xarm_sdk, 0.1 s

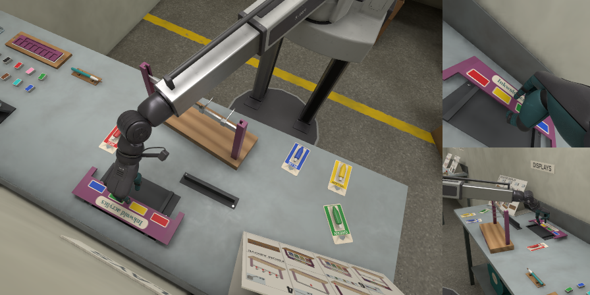R 880 -212 60, 3 1 -100, 100 6 3, 13, tips 15 25 122, 15 71 123, 7 36 86, -8 31 78, -18 32 70. Base. Camera 969 96 820, -42 -19 -89, -49 87 5
arm.set_servo_cartesian([879.5, -211.6, 60.4, 178.2, -0.5, 93.7])
arm.set_gripper_position(122)
arm.move_thumb(14.8, 25.0, 121.6)
arm.move_index(15.0, 70.6, 123.1)
arm.move_middle(6.6, 36.3, 86.4)
arm.move_ring(-8.2, 31.0, 78.0)
arm.move_little(-18.1, 32.1, 70.4)
base.move(0.0, 0.0, 0.0)

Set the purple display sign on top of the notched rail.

arm.set_servo_cartesian([879.6, -211.7, 60.2, 178.1, -0.5, 93.7])
arm.move_thumb(15.0, 25.6, 121.5)
arm.move_index(14.9, 70.5, 123.2)
arm.move_middle(6.5, 36.2, 86.2)
arm.move_ring(-8.2, 30.8, 77.4)
arm.move_little(-17.8, 32.4, 71.1)
base.move(32.7, -6.2, 0.0)
